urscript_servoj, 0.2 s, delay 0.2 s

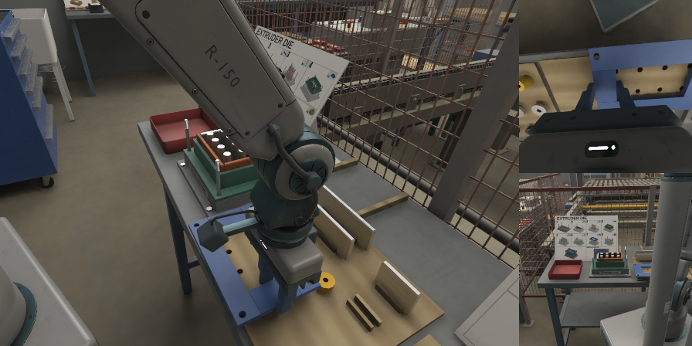R joints 58 22 21 124 -14 36 -6, 368 -259 39, -1 0 -100, 36 93 0, 40. Torso joints 504. Base. Camera 143 -404 427, 64 51 -57, 64 -76 3
servoj([1.0194, 0.3899, 0.3733, 2.1618, -0.2394, 0.6359, -0.1047])
rq_move(163)
set_torso([0.504])
set_base([0.000, 0.000, 0.0000])

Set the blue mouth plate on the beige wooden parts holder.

servoj([1.0252, 0.4043, 0.3739, 2.1599, -0.2333, 0.6261, -0.1150])
rq_move(194)
set_base([0.000, 0.000, -0.0001])
